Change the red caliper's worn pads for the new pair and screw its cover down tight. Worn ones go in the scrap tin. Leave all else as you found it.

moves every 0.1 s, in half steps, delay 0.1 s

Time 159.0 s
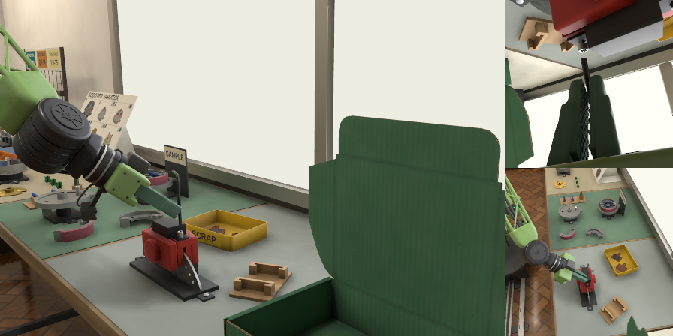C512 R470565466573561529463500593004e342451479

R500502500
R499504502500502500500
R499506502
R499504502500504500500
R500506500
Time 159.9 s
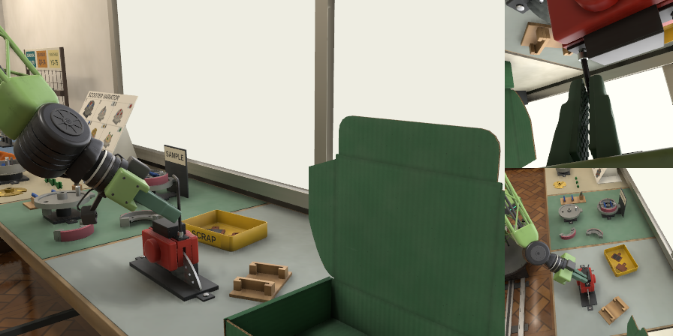C512 R470567466574562528465500594004e343451480

hold
R500502500
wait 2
R500502500499500502520
hold
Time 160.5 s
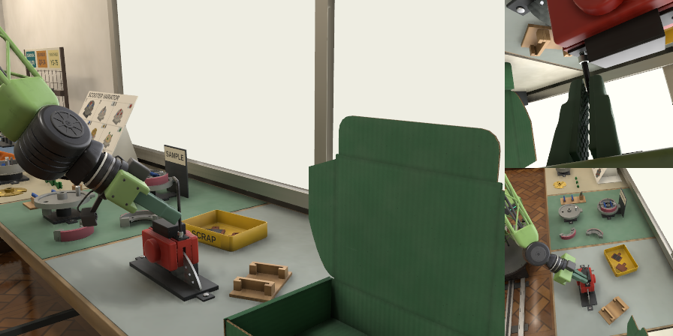C512 R470568466574561528465500594004e343452480

hold
hold
hold
hold
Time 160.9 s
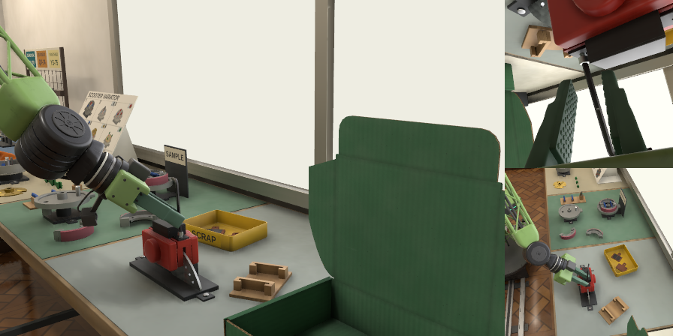C512 R470568466573562527465500594026e343452480

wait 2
R496496500
R490490497
R481480496496490500500
R476472498489478499500
R476464502482464499500
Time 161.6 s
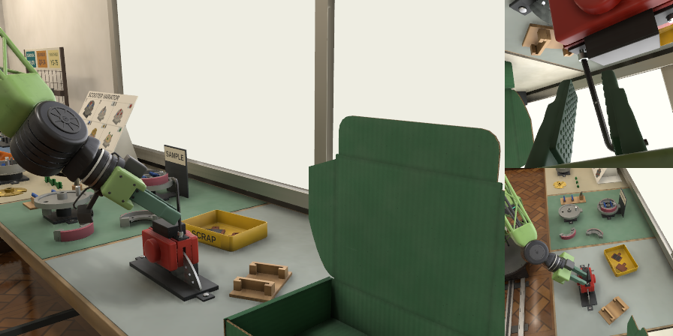C512 R468566466573563529462501593026e341450480

R478462506475452500500
R482464511469442501500
R484466512468438505500
R484468512463438509500
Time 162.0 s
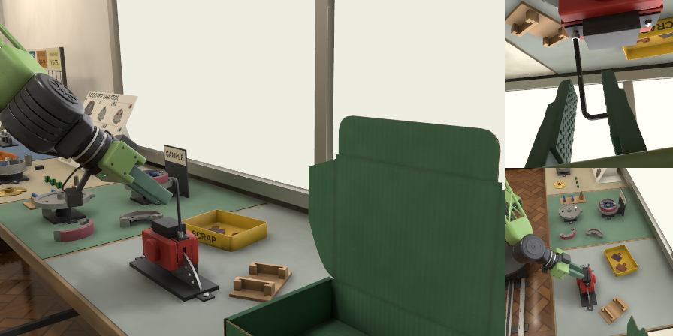C512 R463558467561568540434517573026e338448478

R483468509457438511500
R487468507456440512500
R494476503453444515500
R501482503449446517500
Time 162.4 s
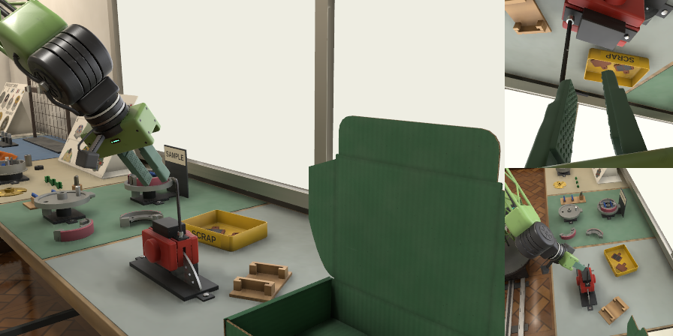C512 R460551469537584539408526529026e339448481

R511490501446450518500
R522498498444456519500
R528504500444462519500
R528504500448470515500
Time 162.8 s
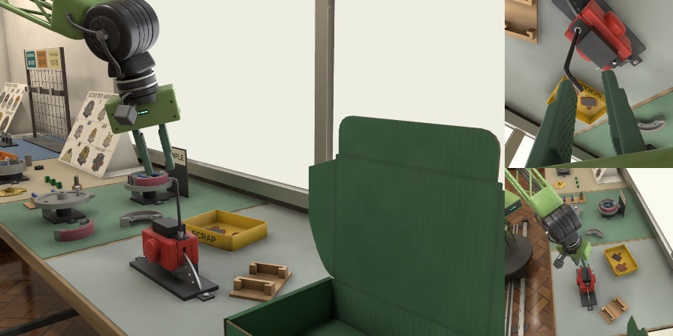C512 R462548469514598512403516484026e347452491

R522504498463480509500
R514502499476490505500
R507502499489496503500
hold
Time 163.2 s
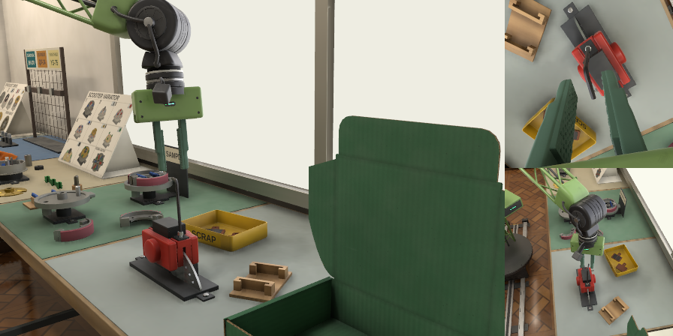C512 R466548468506599486406501466026e353456499

hold
hold
hold
hold
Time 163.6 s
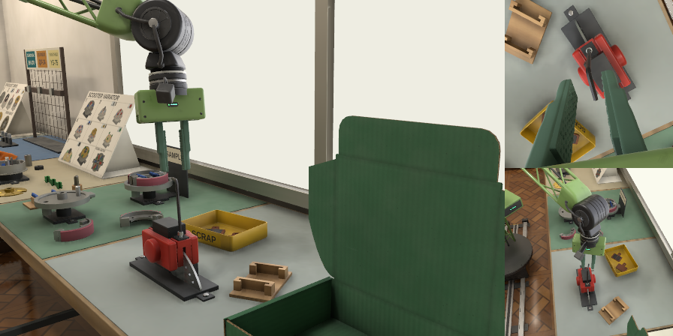C512 R467549469506599484406500466026e353456499

R499506502503500499500
R499514502506500501496
R498526499508500502500
R501538498508498502494
R501542498506498501500
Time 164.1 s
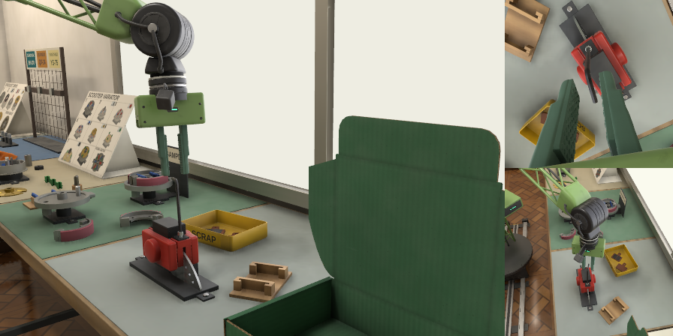C512 R467552469505599488406500466022e354458498

R502540497
R502532497
R501522498
hold
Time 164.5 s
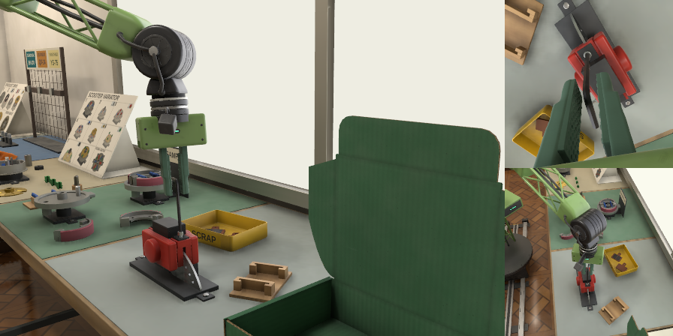C512 R467560468504599491406501465017e357460496

hold
R500500500500500500483
hold
hold
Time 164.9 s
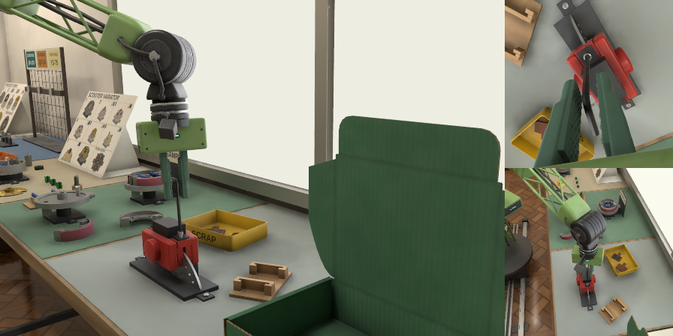C512 R467561468504599491406501465016e357461496

hold
hold
hold
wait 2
R501500498503500502500
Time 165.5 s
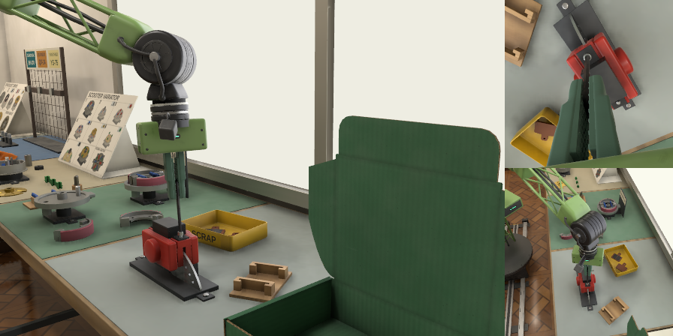C512 R467562468504599491406501465004e357461496

R501500498507500504500
R502500497509504505500
R504500497510512503500
R504502497508530502500
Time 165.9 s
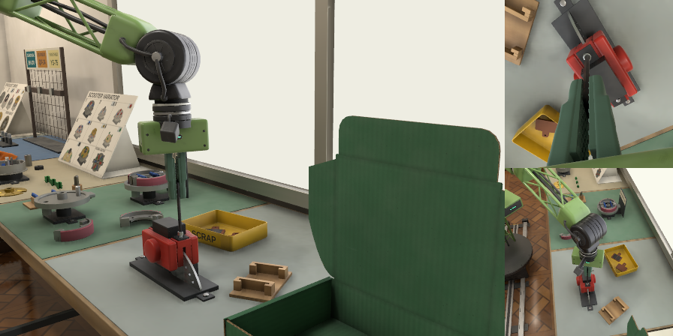C512 R467561468501600496406500467004e359463495

R504502500502550501500
R504502500500568500500
R504502500500578500500
R505502498501582498500
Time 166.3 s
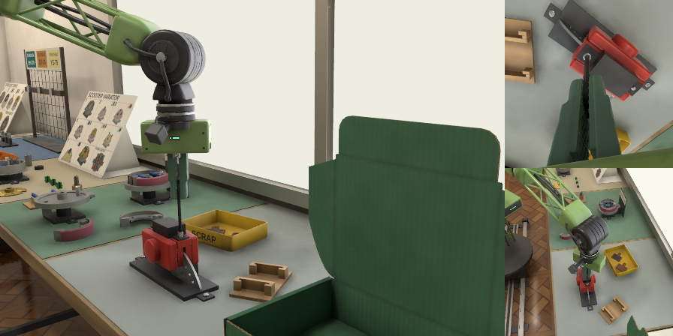C512 R468561467500600498400500507004e360465494

R505502498500582500500
R504502497500582500500
R504502497500582500500
R503502495500582500500
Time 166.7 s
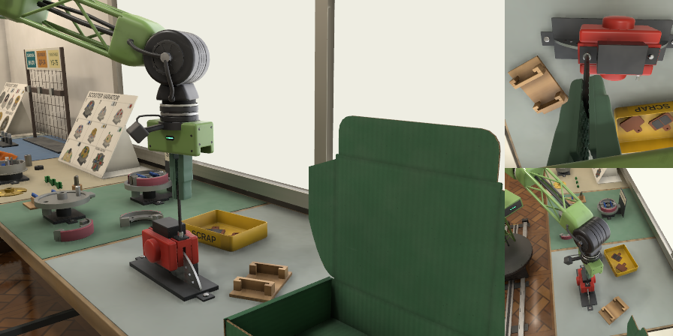C512 R469561467498600498423500564004e361467493

R503502495500580500500
R502502497500578500500
R500502496500576500500
R500502496500578500500
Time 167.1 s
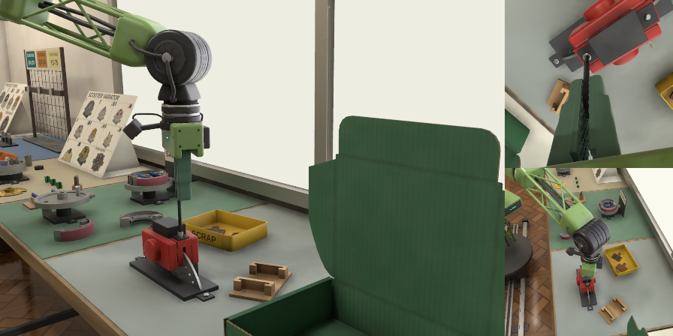C512 R470561466498600499472500596004e362468492

R498502495500580500500
R498502495502580501500
R497502496502582501500
R497502496500582500500
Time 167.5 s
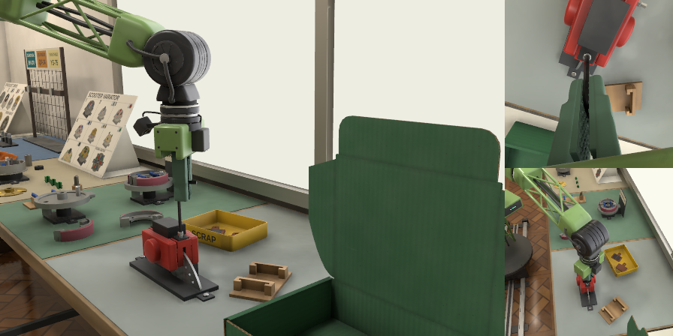C512 R470562465498600501531499595004e362468491

R497502498499580502500
R497502498502580501500
R497502498502582501500
R494502499500582500500
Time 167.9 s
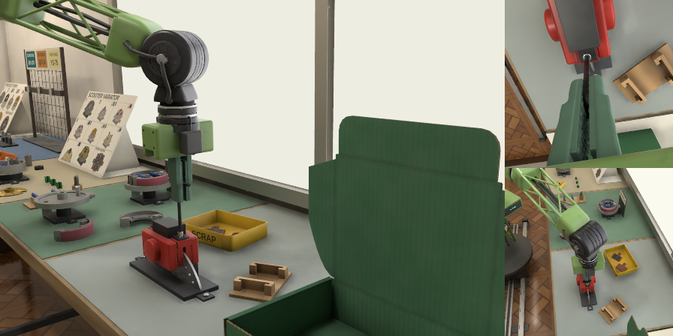C512 R469562464499600502580500560004e362468490

R496502500500582500500
R496502500502578501500
R496502500502576501500
R495502502500576500500
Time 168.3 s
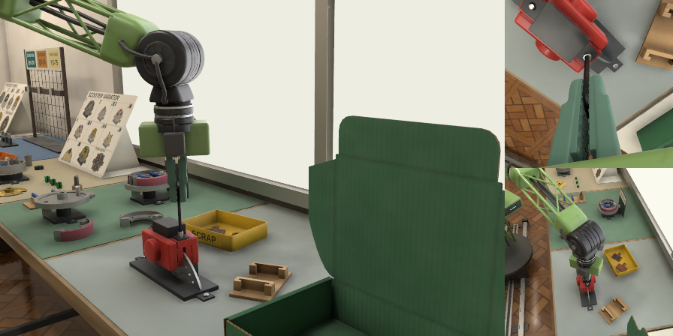C512 R468562464500600502600500504004e360466490

R496502503500580500500
R495502504502582501500
R495502504503582499500
R497502505501580498500
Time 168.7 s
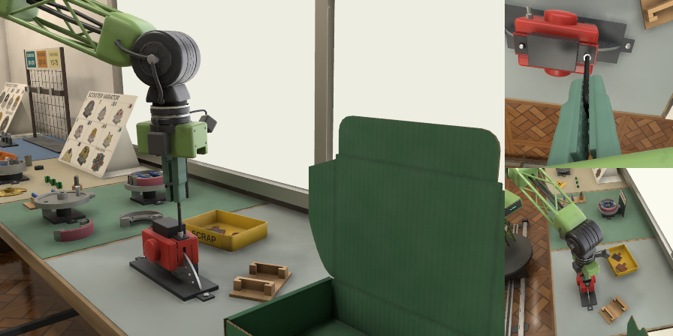C512 R467562464501600501585500447004e359465490

R497502505500580500500
R499502506502582501500
R499502506502580501500
R500502504500564500500
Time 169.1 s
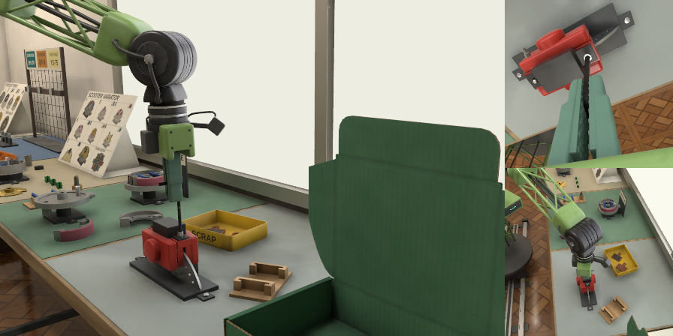C512 R466562465502600500546499411004e358463491

R500502504500544500500
R501498503503514499500
R500494500502492501500
R500490500500488500500
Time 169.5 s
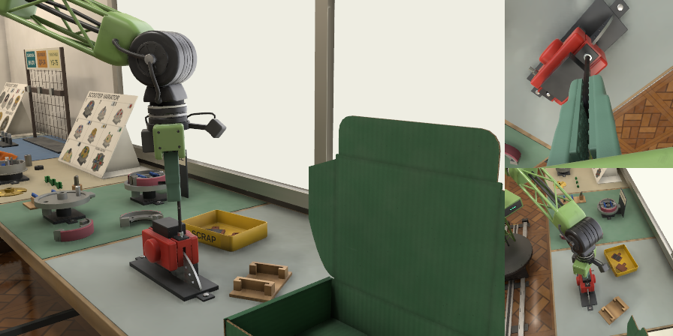C512 R466561465502600500516500401004e358463492

R500488500
hold
hold
hold
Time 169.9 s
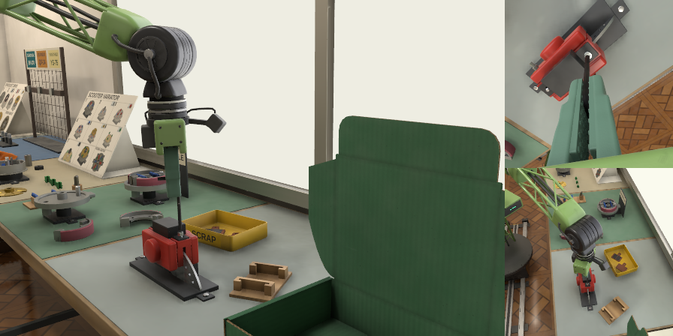C512 R466560465502600500520500402004e357463492

R500498500500482500500
R501498498500460500500
R502500497500440500500
R503502495500426500500
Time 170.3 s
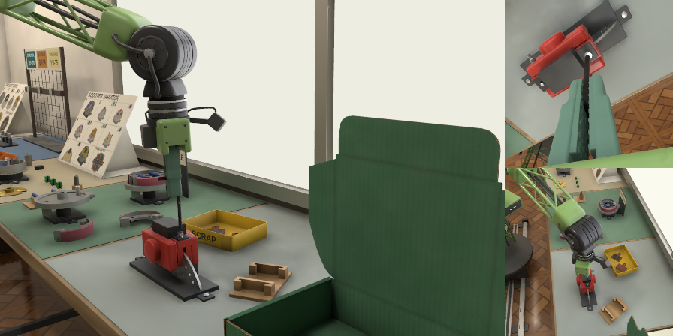C512 R466560465502600501539500408004e358463491

R502500497500420500500
R504500497500420500500
R504500497500420500500
R505502496500418500500
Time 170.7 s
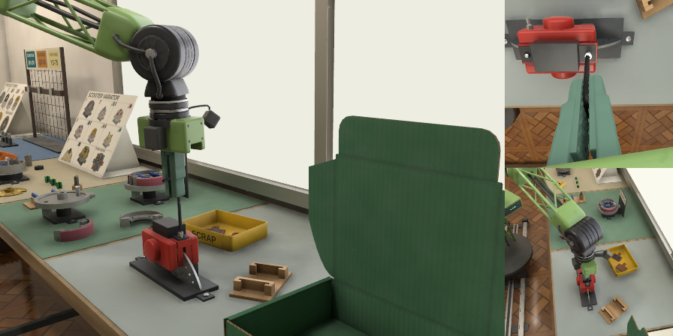C512 R467560464501600501584500446004e358464491

R504500497500418500500
R505500498500418500500
R504500500500418500500
R504500500500420500500
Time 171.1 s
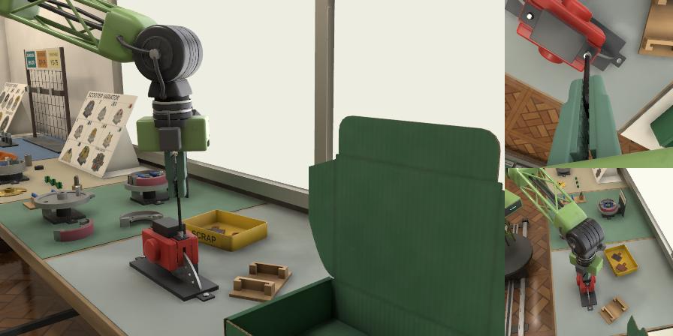C512 R468560464500600502600500504004e360465490

R505500503500420500500
R505500503500418500500
R503500502500418500500
R503500502500418500500
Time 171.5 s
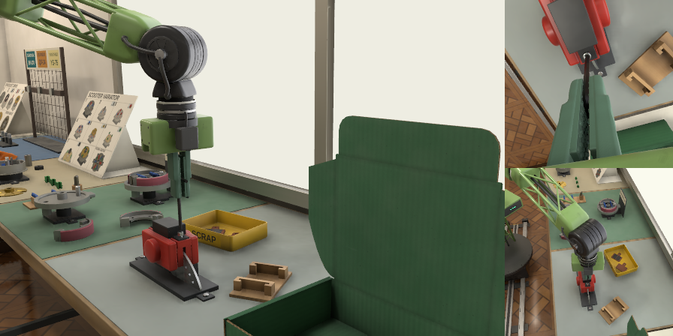C512 R469560464499600502579500561004e361467490

R503500504500418500500
R502500505500420500500
R502500505500420500500
R502500505500418500500
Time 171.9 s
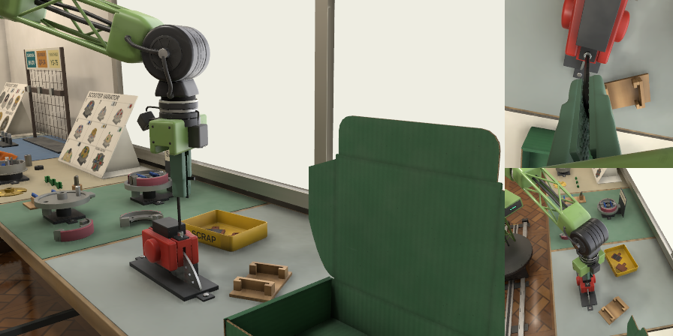C512 R469560465498600501530499595004e362468491

R502500505500418500500
R500500504500418500500
R500500504500420500500
R498500503500420500500
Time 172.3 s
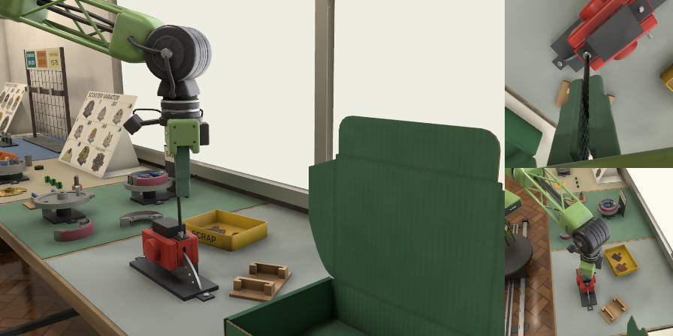C512 R470560466498600500477499597004e362468492

R495500504500418500500
R496500503500418500500
R496498503498418499500
R496500503498420499500
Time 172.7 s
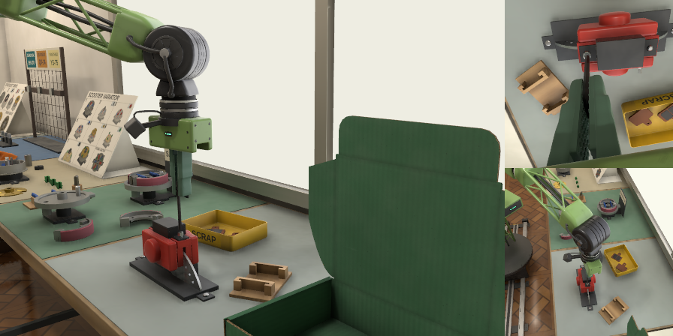C512 R469560467499600499420500561004e361467493

R496498503500420500500
R496500500500418500500
R496500500500418500500
R493500501500418500500
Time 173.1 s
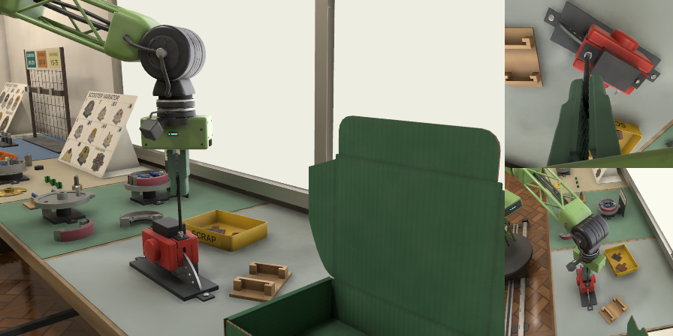C512 R468560467500600498400500504004e360465493

R496502500500418500500
R497500498500422500500
R497500498500434500500
R497500498500450500500
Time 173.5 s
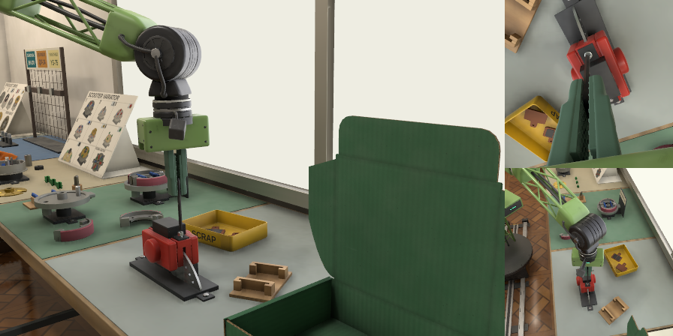C512 R467560467501600498415500448004e359463493

R498498499500474500500
R500498500500492500500
hold
R500500500
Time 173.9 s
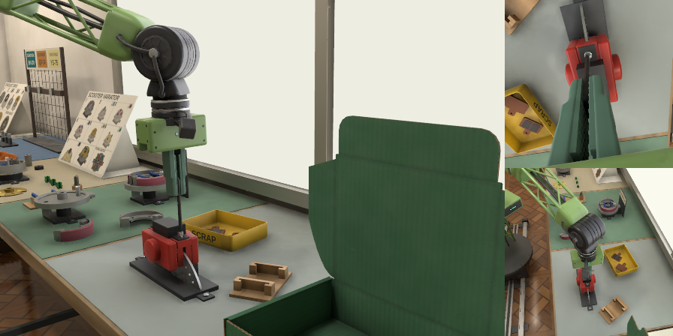C512 R467560467501600498425500434004e358463493

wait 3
R501502498500502500500
R501502498500510500500
R500502500500534500500
R501500503500558500500
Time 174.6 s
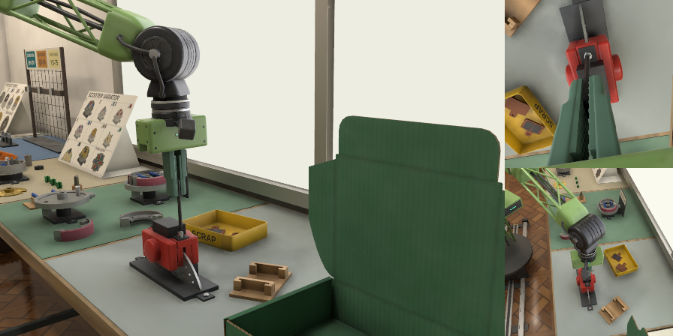C512 R467560467501600498423500436004e358463493

R503500502500572500500
R506500501500578500500
R506500501500580500500
R504500500500580500500
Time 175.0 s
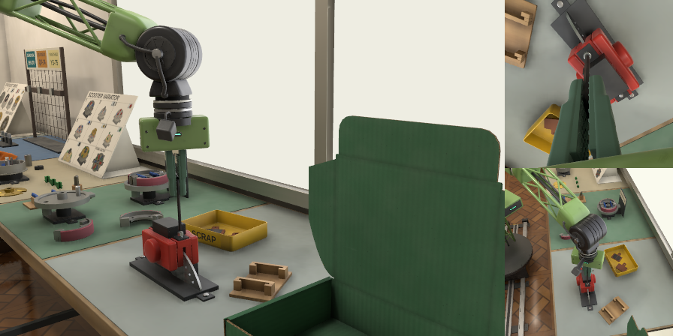C512 R468560467501600498402500481004e359464493

R505500498500582500500
R505500498500582500500
R505502498500580500500
R504500497500580500500
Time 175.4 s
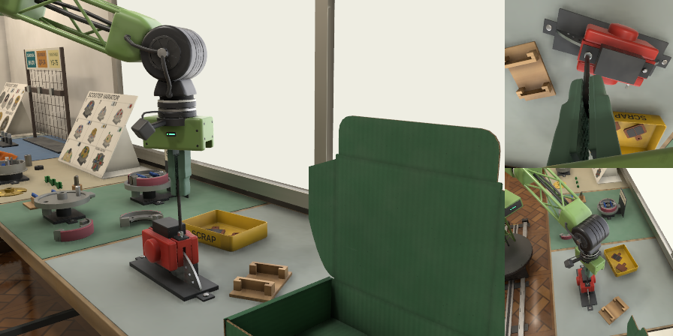C512 R469560467499600498409500541004e361466493

R503500495500582500500
R503500495500582500500
R502500497500580500500
R502500497500580500500
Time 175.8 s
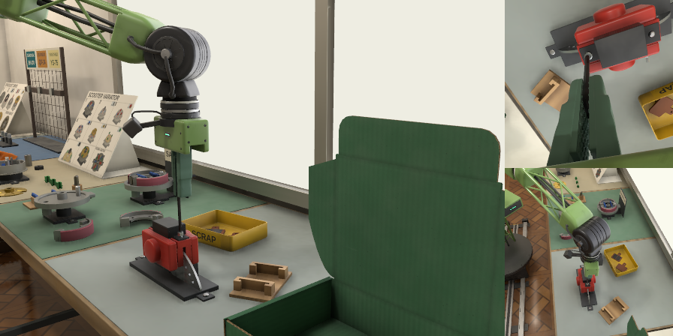C512 R469560466498600499449500586004e362467492

R500500496500582500500
R501500494500582500500
R500500496500582500500
R498500495500580500500
